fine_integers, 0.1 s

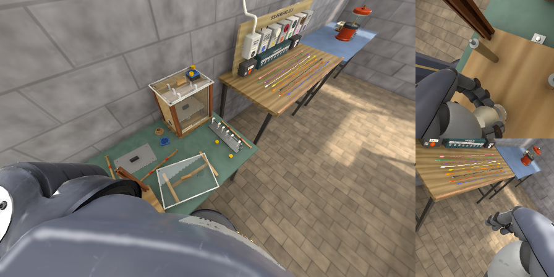R 496 -353 1378, 0 0 -100, 100 0 0, 96, tips 15 -12 123, 21 106 124, 4 106 125, -13 107 122, -28 104 102. L -5 389 799, 31 22 -92, 77 52 38, 25, tips 24 -25 123, 23 -62 124, 6 -69 126, -10 -43 56, -22 -41 51. Base. Head 21 56. Camera 114 27 1523, 52 20 -83, 36 -93 0
49551,-35291,137792,22201,22205,1,9600,1493,-1202,12307,2112,10564,12424,394,10632,12533,-1255,10668,12163,-2816,10435,10223,-541,38870,79882,13689,25819,5193,2510,2415,-2540,12333,2344,-6216,12394,580,-6884,12559,-1038,-4304,5598,-2198,-4140,5099,0,0,0,3650,9845

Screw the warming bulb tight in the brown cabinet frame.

49725,-35487,137659,22215,22220,1,9600,1492,-1200,12307,2113,10562,12425,393,10631,12533,-1256,10665,12164,-2816,10434,10224,139,38248,79772,13717,25644,5167,1006,728,-4190,11863,2289,-5848,12292,560,-5473,11990,-1053,-4334,5583,-2147,-4115,5141,6,0,-2,3631,9845
